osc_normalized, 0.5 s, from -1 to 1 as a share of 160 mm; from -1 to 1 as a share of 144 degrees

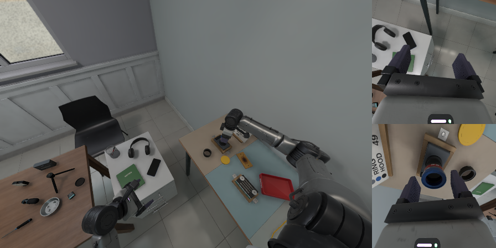R 380 -532 115, 0 0 -100, -38 93 0, 68. L 426 17 163, 13 -68 -72, -98 0 -18, 94. Base. Camera 217 -51 770, 48 -42 -77, -66 -75 0

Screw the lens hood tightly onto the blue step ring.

[0.066, 0.346, 0.077, -0.001, 0.000, 0.339, -0.44, 0.000, 0.000, 0.000, 0.000, 0.000, 0.000, -1.00, 0.000, 0.000, 0.000]
